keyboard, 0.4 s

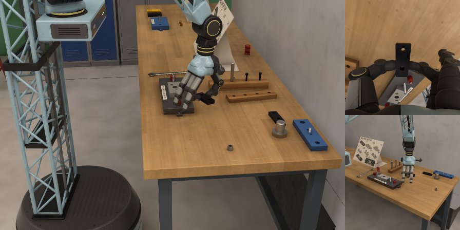R 109 689 1444, -3 100 -3, -85 -4 -53, 25, tips 0 -26 156, 30 99 175, 0 23 159, -30 99 175. Base. Camera 775, 0 47 89, 100 1 0

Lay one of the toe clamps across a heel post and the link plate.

> a51 r20 w59 e15 x15
